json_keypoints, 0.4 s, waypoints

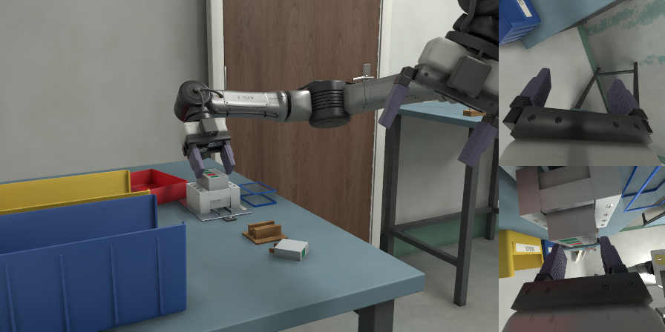R 560 -478 93, 0 71 -71, -100 0 0, 57. L 503 57 242, 39 -15 -91, -74 53 -41, 94. Base. Camera 959 516 360, -42 -87 -24, -90 44 -1
{"right": {"points": [560.2, -562.8, 177.5, 598.7, -477.9, 92.7, 521.7, -477.6, 92.9]}, "left": {"points": [455.9, 74.8, 350.9, 460.8, 86.8, 218.7, 545.4, 26.3, 265.5]}, "base": [0.0, 0.0, 0.000]}

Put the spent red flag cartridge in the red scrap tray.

{"right": {"points": [560.1, -562.7, 177.3, 578.7, -477.8, 92.5, 541.7, -477.6, 92.7]}, "left": {"points": [455.9, 74.8, 350.9, 460.9, 86.7, 218.7, 545.4, 26.3, 265.6]}}
